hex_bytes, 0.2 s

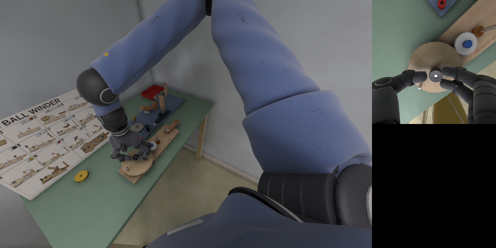R -233 511 294, 0 100 -1, 97 1 22, 28, tips 0 -26 159, 15 25 160, -15 24 160. Base. Camera 577, 0 70 71, 100 0 0

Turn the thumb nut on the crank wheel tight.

7F58028038037FE365D21800800800800800800800800800800800800
